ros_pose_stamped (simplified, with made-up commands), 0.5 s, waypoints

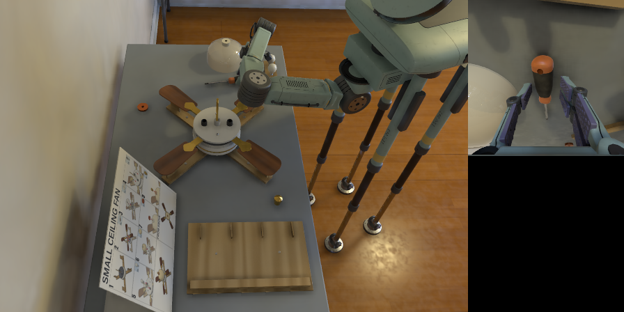R 461 -399 816, 30 -8 -95, 26 96 0, 50. Base. Camera 1072 823 2042, -27 -54 -79, -92 39 5
pose: {position: {x: 0.4606, y: -0.3987, z: 0.8157}, orientation: {x: 0.132, y: 0.979, z: -0.022, w: 0.157}}
gripper: {position: 0.0501}
base: {forward: 0.0000, left: 0.0000, turn_left: 0.000}

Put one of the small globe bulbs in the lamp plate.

pose: {position: {x: 0.3969, y: -0.3909, z: 0.8858}, orientation: {x: -0.037, y: 0.993, z: -0.047, w: 0.097}}
gripper: {position: 0.0561}
